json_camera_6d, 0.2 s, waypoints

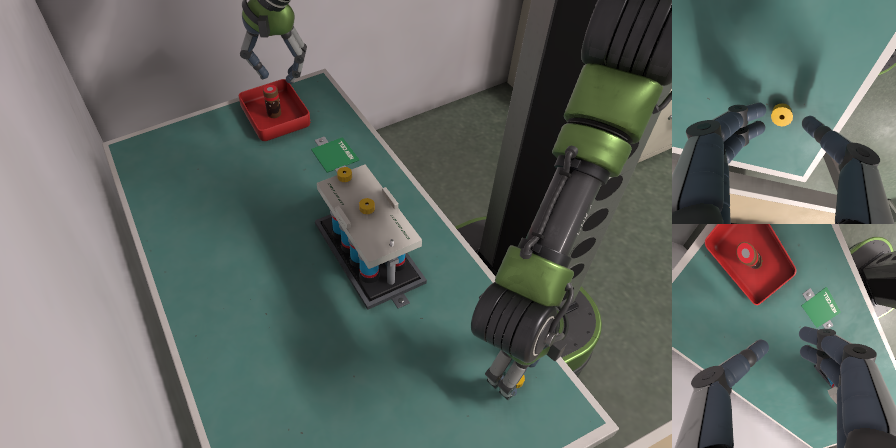R -110 -286 1108, 6 64 77, 99 5 -12, 34, tips 0 -26 145, 12 25 147, -12 25 147. L 271 218 875, 6 64 77, 77 -52 37, 40, tips 0 29 146, 12 -28 146, -12 -28 147. Base. Camera 1557, -6 -64 -76
{"right": {"position": [-0.110, -0.286, 1.108], "rotation": [0.115, -0.766, 0.632, 0.992, 0.051, -0.118], "gripper": 0.034, "thumb": [0.000, -0.026, 0.145], "index": [0.012, 0.025, 0.147], "middle": [-0.012, 0.025, 0.147]}, "left": {"position": [0.271, 0.218, 0.875], "rotation": [-0.634, -0.569, 0.524, 0.771, -0.516, 0.373], "gripper": 0.040, "thumb": [0.000, 0.029, 0.146], "index": [0.012, -0.028, 0.146], "middle": [-0.012, -0.028, 0.147]}, "base": [0.000, 0.000, 0.000]}

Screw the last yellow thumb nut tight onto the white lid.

{"right": {"position": [-0.110, -0.285, 1.108], "rotation": [0.115, -0.766, 0.633, 0.992, 0.051, -0.119], "gripper": 0.034, "thumb": [0.000, -0.026, 0.146], "index": [0.012, 0.025, 0.147], "middle": [-0.012, 0.025, 0.147]}, "left": {"position": [0.271, 0.228, 0.885], "rotation": [-0.632, -0.570, 0.525, 0.773, -0.514, 0.371], "gripper": 0.040, "thumb": [0.000, 0.029, 0.146], "index": [0.012, -0.029, 0.146], "middle": [-0.012, -0.028, 0.147]}, "base": [0.000, 0.000, 0.000]}
